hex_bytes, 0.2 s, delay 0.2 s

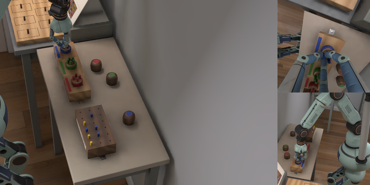R -245 1329 1537, 0 100 0, 99 0 12, 6, tips 0 -10 146, 9 5 147, -10 6 147. Base. Camera 1427, 5 72 69, 100 -7 0

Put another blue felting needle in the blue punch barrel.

800800800800800800E4C800800800800800800800800800800800800
